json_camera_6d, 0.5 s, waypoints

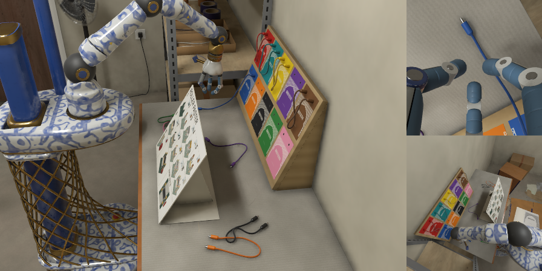R 26 -198 1784, -14 80 58, 87 -18 45, 22, tips 0 -19 147, 17 10 147, -17 10 147. Base. Camera 963, -1 -82 -57
{"arm": {"position": [0.026, -0.198, 1.784], "rotation": [-0.466, -0.571, 0.676, 0.874, -0.178, 0.452], "gripper": 0.022, "thumb": [0.000, -0.019, 0.147], "index": [0.017, 0.010, 0.147], "middle": [-0.017, 0.010, 0.147]}, "base": [0.000, 0.000, 0.000]}

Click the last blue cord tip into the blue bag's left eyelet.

{"arm": {"position": [0.009, -0.171, 1.807], "rotation": [-0.107, -0.567, 0.817, 0.905, 0.285, 0.317], "gripper": 0.023, "thumb": [0.000, -0.019, 0.147], "index": [0.017, 0.010, 0.146], "middle": [-0.018, 0.010, 0.146]}, "base": [0.000, 0.000, 0.000]}
